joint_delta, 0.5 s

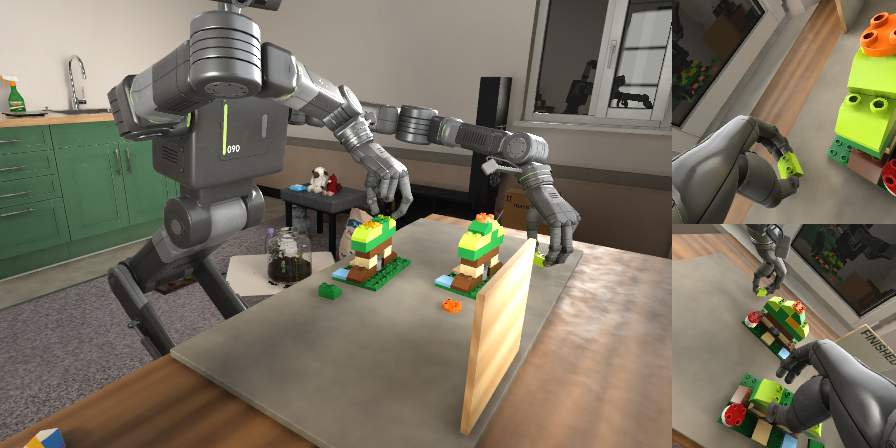R joints 116 11 -105 113 63 -79 102, 455 49 871, 0 0 -100, 100 9 0, 33, tips 15 23 124, 23 70 125, 6 70 125, -10 43 56, -22 41 51. L joints 90 27 -85 45 96 -50 -21, 726 208 788, 0 0 -100, -83 56 0, 26, tips 15 -26 124, 23 -67 125, 6 -66 125, -10 -42 56, -22 -41 51. Torso joints 187. Base. Camera 880 -691 1117, -57 76 -31, 80 60 1

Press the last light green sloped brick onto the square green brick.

R537654492480541569330509t500495500i500504500m500505500r500498507l500498506 L621646412863349465906485t504468488i498515495m499516494r500500500l501501501 B500500500
